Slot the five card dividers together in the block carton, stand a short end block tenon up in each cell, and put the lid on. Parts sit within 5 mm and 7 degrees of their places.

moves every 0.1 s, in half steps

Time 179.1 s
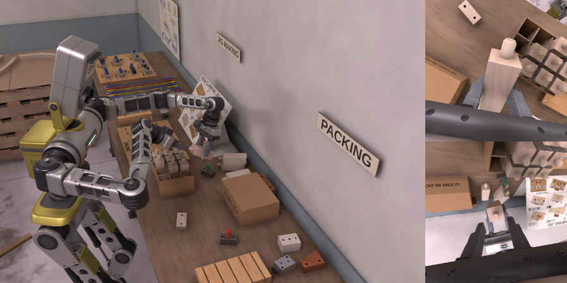C532 R463720596560563549438498579040e432702498 L480738609474594479440501580040e439701663

R504498506502500498500 L455480482493492520500e495488512
L479490489495496510500e500492506
R500500498 L492498496e500498502
L500500500500500502500e500500500
L500500500e500500500
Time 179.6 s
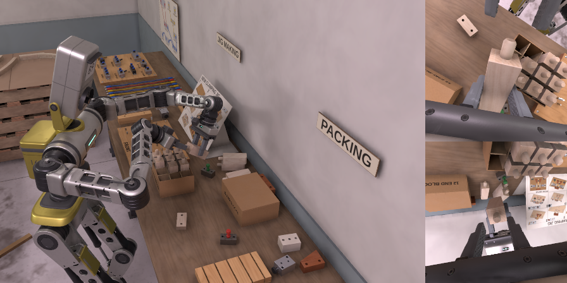C532 R463719596560563549438498578040e432702499 L476736608468592476438498578040e438699664

hold
hold
R508508506
R515516515
R519522519
R521522517
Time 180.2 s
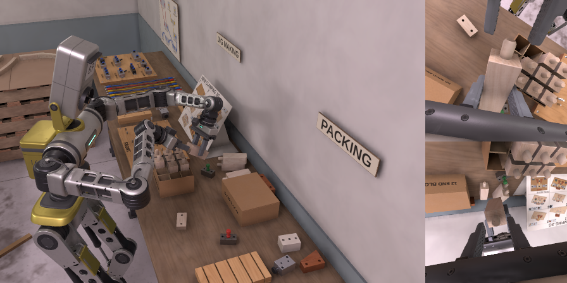C532 R466722599560563549438498578040e433703501 L476737607468592476438498578040e438699664

R517516515
R511510511500500500460
R506506504
hold
hold
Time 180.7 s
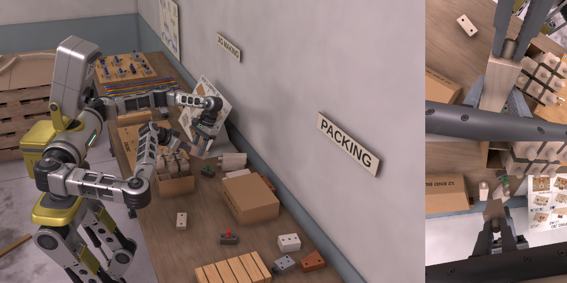C532 R468725601560563549438498579015e433704503 L476737607468592476438498578040e438699664

L500500500500500500518
hold
hold
hold
L500496500
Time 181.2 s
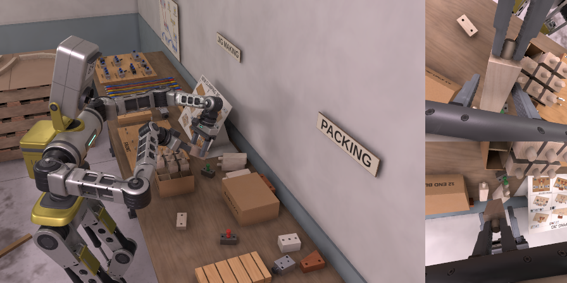C532 R468725601560563549438498578015e433705503 L476737607468592476438498578058e438699664

L506484504
L512468509
L523450515500500498500e505458488
R498498500500500500500 L535448520502502494500e503442482
R490498499496502508500 L553488525507508482500e503458482
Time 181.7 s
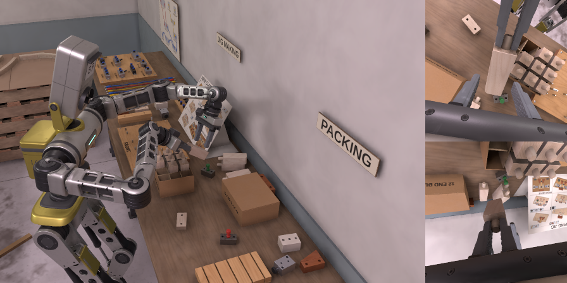C532 R468725601560564549438498579015e433704503 L483727611471593478439500579058e439691661

R480494501491506518500 L569538526512514469500
R470490502486510531500 L579568528514518463500
R456490502482514541500 L583582528518522459500
R446486501477518549500 L587588529520522459500
R438484501473522553500 L585584529522522459500
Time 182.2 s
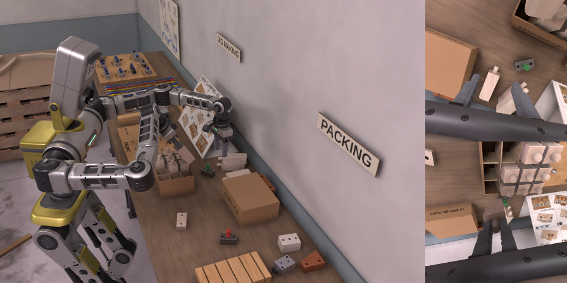C532 R457722601537588529451492587015e435696514 L504746619502600496455505589058e440694658

R434480500471522553500 L577578526522520463500
R434482500469522550500e490444566 L567568524520518469500
R444500499472522545500e487442551 L551550517515512477500
R456518500476518535500e488458539 L536534510509508482500
R472530499485510519500e493478520 L518518505505504490500
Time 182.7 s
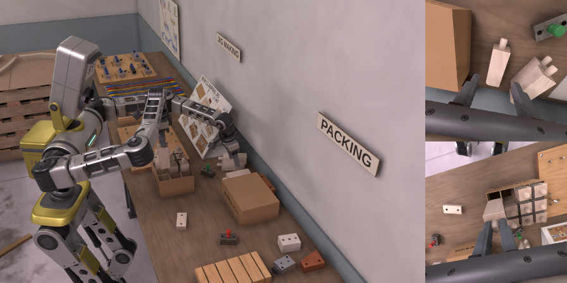C532 R442723601501600501470499595015e433683530 L518760623524597508468501595058e442700654

R488532499494504508500e498496504
R498522500e500502496
Re500502496
hold
hold
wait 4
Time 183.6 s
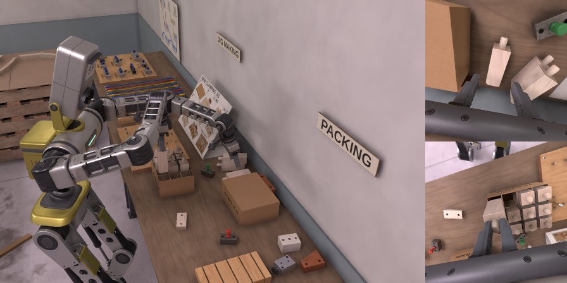C532 R441726601500600500471500596015e432682530 L518760624525597508468500595058e442700654

R504518498 L504520500
R506538498 L506542502
R506560498 L512564505502500500500
R502574500 L516574507
R500582502 L518570505
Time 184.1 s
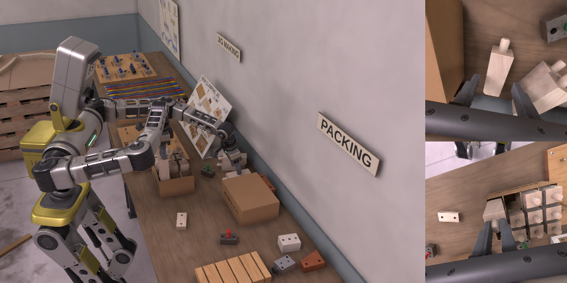C532 R443738601500600500471500596015e434689529 L521772625524597509468500595058e443707650

R498578502 L516560505
R498564502 L510542503
R498548502 L506524502
R500534500 L504510502
R500524500500500500525 L502502500500500500460
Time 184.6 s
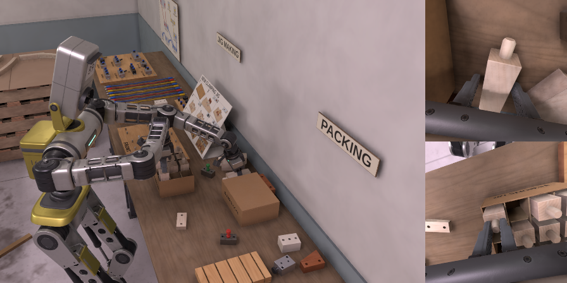C532 R442754601500600500471500596015e435697529 L523782626525597509468500595058e444712644

R500514500 L500500498500500500460
L500500500500500500460
L500500500500500500490
L500500500500500500490
L500500500500500500490
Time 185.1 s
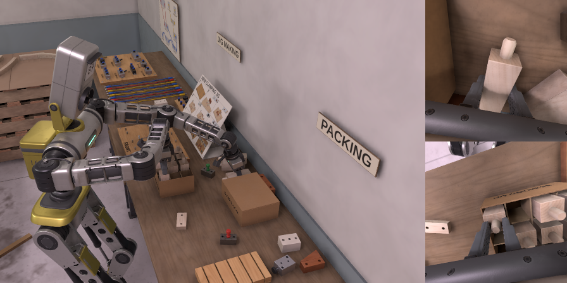C532 R442756601500600500471500596038e435698530 L523782625525597509468500595040e444712644

hold
hold
R500498500 L500498502
R500482500 L502484500
R502458500502498500500 L502462500
R508432498506492496500 L500436498
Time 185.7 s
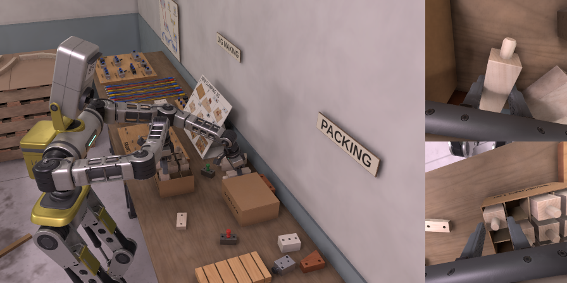C532 R442752601500600501471499596040e435696529 L523779625525597509468500595040e444710645

R518416495513484491500 L496416500498500500500
R537410490525468479500 L486400495494496504500
R555408487536454468500 L472396491487490509500
R563406483538448458500 L443412477477480519500
R563408483535448454500 L414430467464468528500
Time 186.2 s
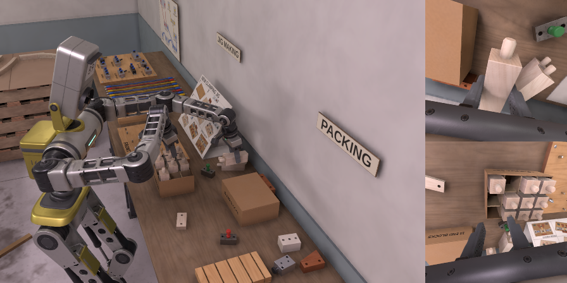C532 R453728598518594528440488579040e434688513 L517754623518598501460506591040e442698654

R557414485531454452500 L398438464460462534500
R551422487526460455500 L394438462462462538500
R539440490518470465500 L392440460464464544500
R526460493511482475500 L394440462465464546500
R514482497507492486500 L404444467472466545500
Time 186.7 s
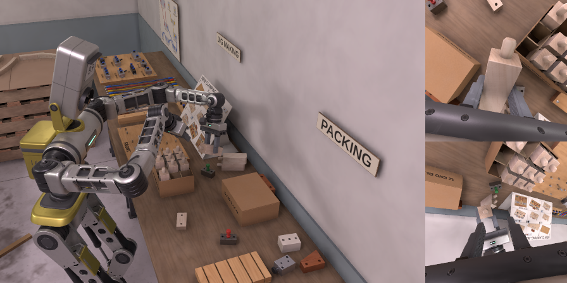C532 R465709595536576555416501554040e431689498 L489737613489594469428514568040e435696669

R504496498 L416450469478472541500
R500500500 L435462475482480533500
L457476484489486523500
L478490493
L494496498498498504500
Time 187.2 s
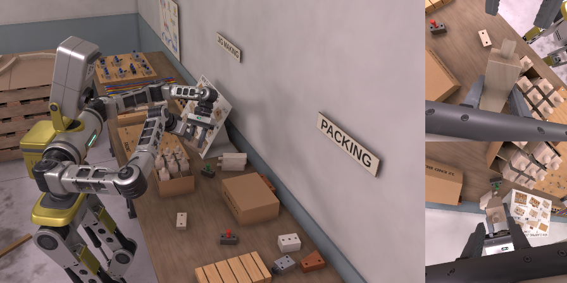C532 R466709595537574556415502553040e431689497 L474729608473584454415502553040e432697674

L500498498498500502500
hold
R500502502
R504510508
R509520515
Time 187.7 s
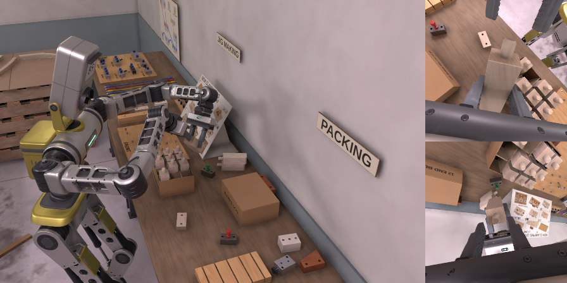C532 R466710596537574556415502553040e431690498 L474728607472584453415502553040e432697674

R513524519
R513524521 L500500500
R509520517
R507514510500500500460
hold
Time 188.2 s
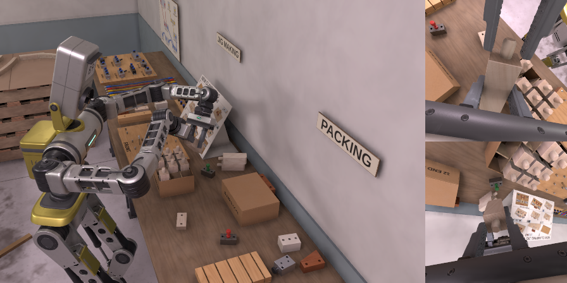C532 R469715600536574556415502553020e433692502 L474728607472584453415502553040e432697674

R500502502
hold
L500500500500500500518
hold
hold
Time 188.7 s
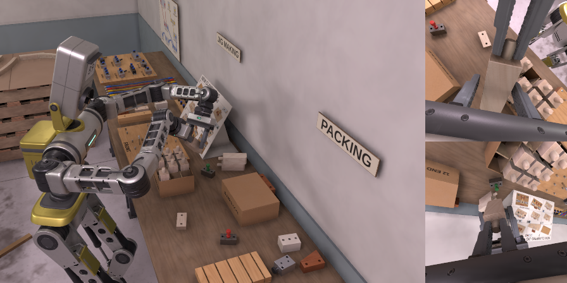C532 R469716600536575556415502553015e433692502 L474728607472584453415502553058e432698674

hold
L500498500
L506484508
L513466521500498500500
L522452535504492502500
L532452546510482505500
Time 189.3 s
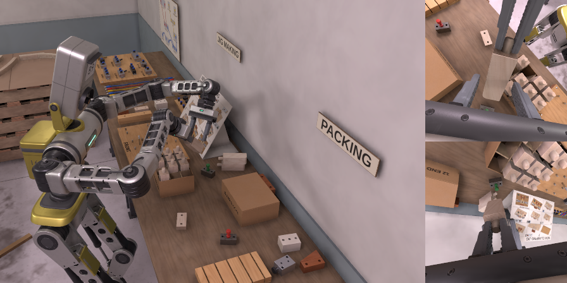C532 R469716600536575556415502553015e433692502 L478721613473584453413500549058e432695674

R492500502495508510500 L543490548522458507500
R484502505489516523500 L552534547531436512500
R475506511480530537500 L555556549533422512500
R465506512473542547500 L558560547532416508500e496496506
R457504512467550550500 L555560549530414506500
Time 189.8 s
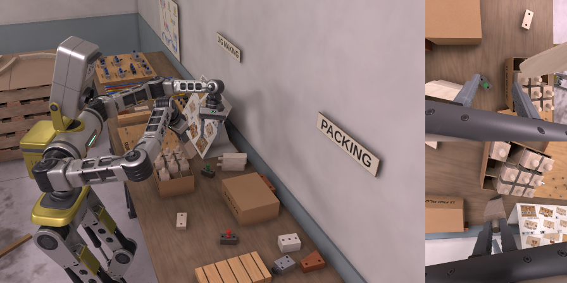C532 R463717602522591534433489574015e434686513 L492731626491594467402486485058e432692673

R455506512461554548500 L555558549526414503500
R457518512460554542500 L556560547522412501500
R463530510464548532500 L556560547518412497500
R478538505477532519500 L556558547514412493500
R490540501490514507500 L556556547511412491500
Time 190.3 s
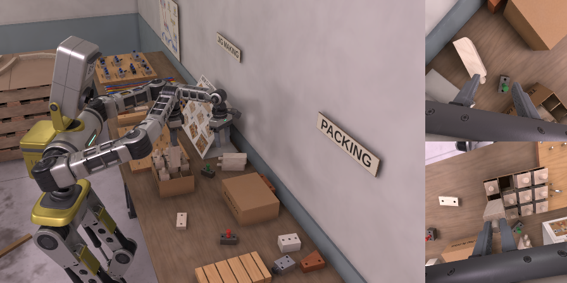C532 R454724605500600500470500596015e431681537 L507747639513598486446495416058e432694673

R498528500 L552552543507416488500
L546546539505426486500
L534534530501444488500
L523522519500464492500
L511512511500482496500
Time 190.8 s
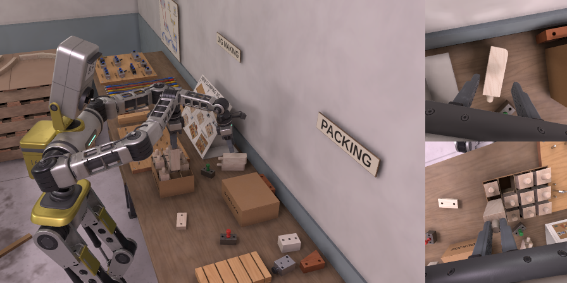C532 R454726605500600500471500596015e431683537 L516756647526597499495500400058e434698671

R500500500 L504504502500494498500
hold
hold
R496522494503500488500 L500514500500500500500
R489542489507500478500 L502532500
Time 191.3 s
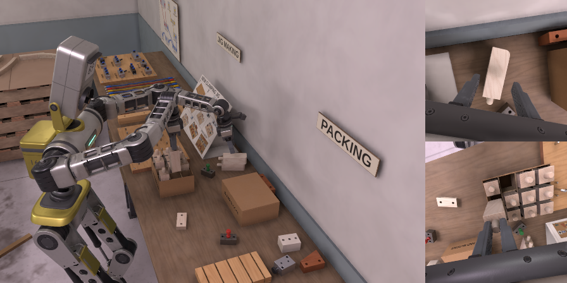C532 R453729604506600501471500596015e432683535 L517759647526597499496500400058e434699671

R484544491507498478500 L506548498500498500500
R482534495505498482500 L510556499
R482520495503500490500 L512552499
R482510493 L510540501
R492508498500500504500 L508528498
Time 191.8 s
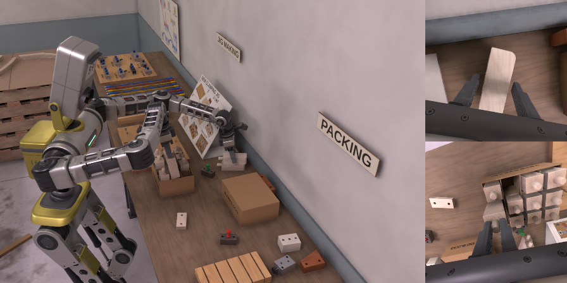C532 R449736602516599505470500595015e433685528 L519771647526597499497500400058e436705667

R506512502497500510500 L506518500500500500500
R522520509495500518500 L502510500
R529530512493500524500
R522546509493500520500
R510558505
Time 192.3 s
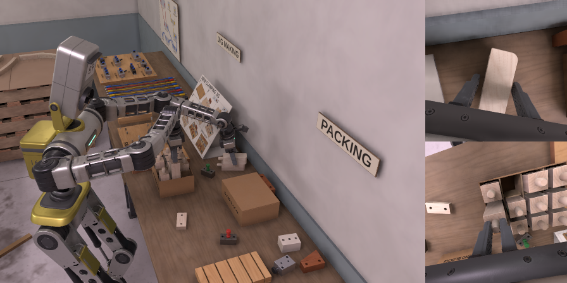C532 R454745605500600500470500595015e433691535 L520773647526597499497500400058e437706666

R504558500500500502500
R500550500
R500538500
R500526500500500500525 L500500500500500500460
R500512500 L500500500500500500460
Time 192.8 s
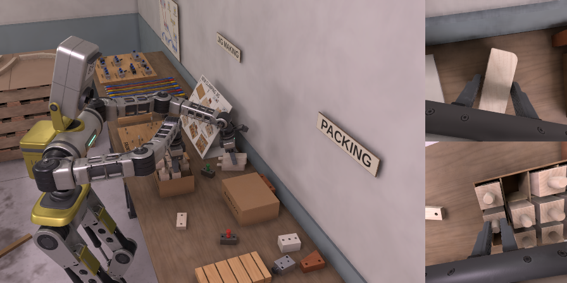C532 R454756604500600500470500595032e434697535 L520773647526597499497500400040e437706666

R500506500 L500500500500500500460
L500500500500500500490
R500496500 L500496500500500500490
R500480500 L500480500500500500490
R500458500502502498500 L500456498e502470504
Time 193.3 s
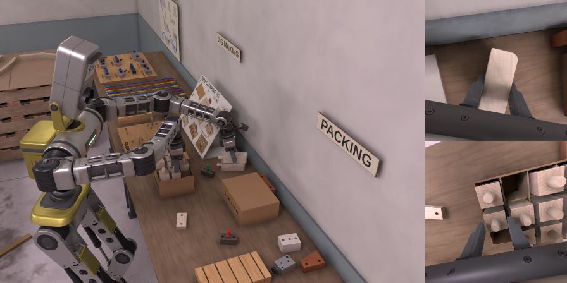C532 R454753605500600500470500596040e434697535 L520770647526597499497500400040e437706666

R504432496508508498500 L492426492496496504500e498462508
R511414491516518497500 L479408481490488507500
R521408483534534498500 L448416455477470519500
R531410478550548499500 L420430432466452532500
R536410472558554503500 L406438419464444540500
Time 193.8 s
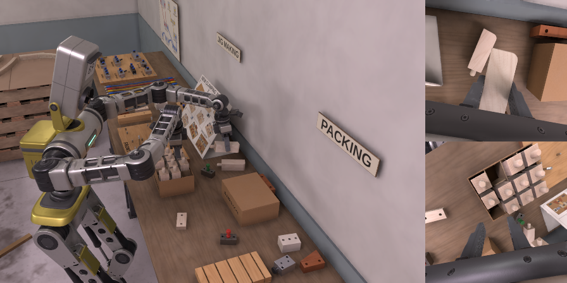C532 R459730601506596529499471596040e435690520 L507750636511598486525483405040e434696671

R536410472560552507500 L402438415466442544500
R533414474557548513500 L400440415469442550500e487478513
R529422478551540515500 L402440415471444555500e494482508
R521442483539530514500 L408442421477448555500
R515460489526518509500 L416446429483456551500
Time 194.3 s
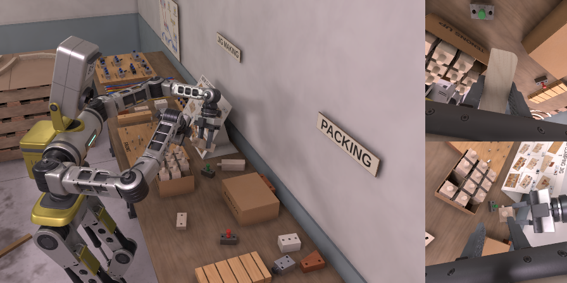C532 R467710594514575565536435567040e432694498 L482733614482590460575487435040e431692674

R508480494514508505500 L435458446488466539500
L456472462493478528500
L479486481495488516500
hold
L500500500
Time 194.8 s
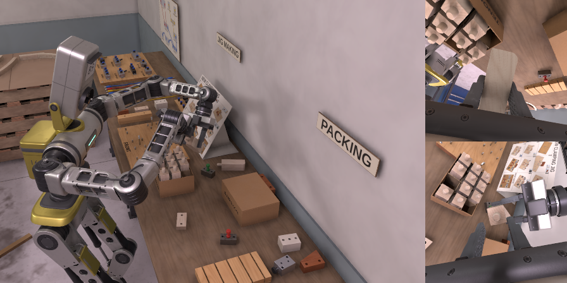C532 R467709594515573567538433564040e431695496 L474728607473584453585498447040e430691675

hold
R500502502
R501510510
R503518518498502500500
R503524524
R505524526498500500500
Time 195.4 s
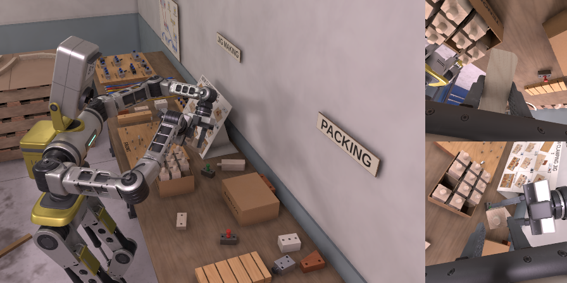C532 R468712597515573566538434564040e432695499 L474728608473584453585498447040e430691675

R503520520
R503514514500500500460
hold
R500502502
hold
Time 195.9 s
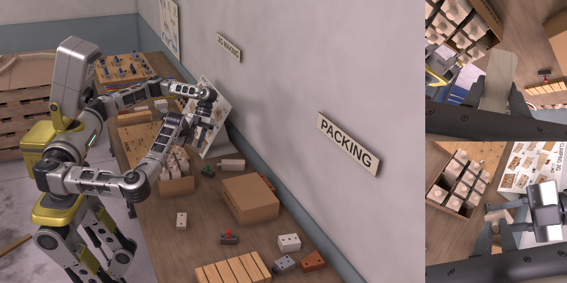C532 R469715601515574566539434565015e433697501 L474728607473584453585498447040e430691675

L500500500500500500518
hold
hold
hold
L500498500
L506482508
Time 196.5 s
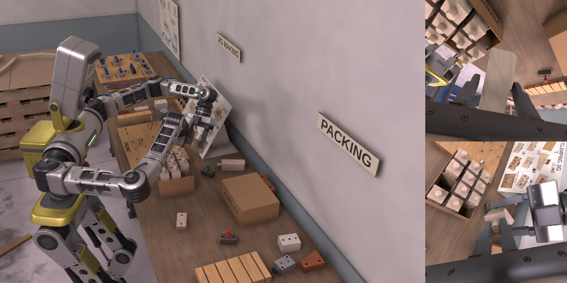C532 R468715601515574566539434565015e433697501 L474728608473584453585498447058e430691675

L513464521
L524456537502506494500
R500500500498502502500 L537464552503512484500
R498500504493508510500 L553510561508528468500
R497502510489516521500 L565562564515542453500
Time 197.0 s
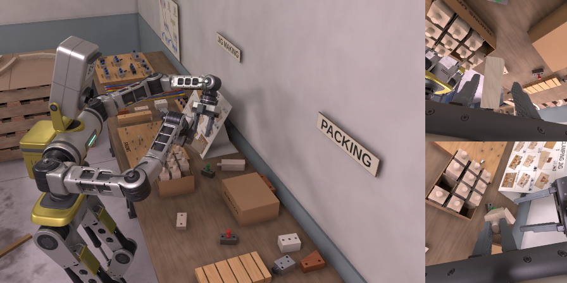C532 R468715601514575564542437565015e433696503 L482722618479588458578489438058e431688674

R497504516482530535500 L573590566521550447500
R493504520473542547500 L576594570525554447500
R491504522465552550500 L576594572529558449500
R491506524461556548500 L574594572533558452500
R491518522462556540500 L570588568534556458500
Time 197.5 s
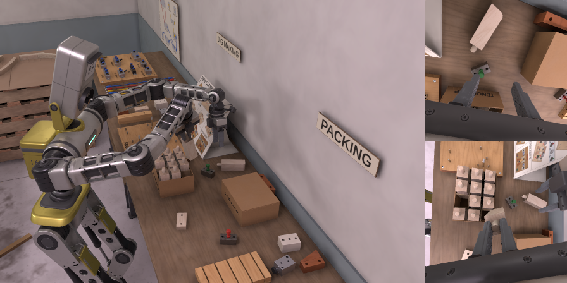C532 R466717606500592538584480550015e434685524 L502746637508598483529482406058e431695675

R491532518466550530500 L565578562534550464500
R495540510479532517500 L550560545527538473500
R498540504492512508500 L533540528519526483500
R500526500 L517520513511514491500
R500508500
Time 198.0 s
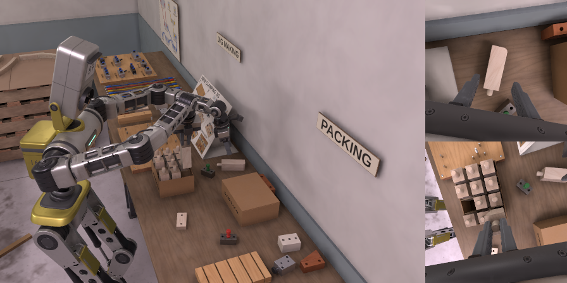C532 R465726609492597523596501529015e432685536 L513760648525597499496500400058e432700674

hold
hold
R502518498 L504520500500498500500e506498494
R502540496500500498500 L506542500500496500500
R502562496 L512562499
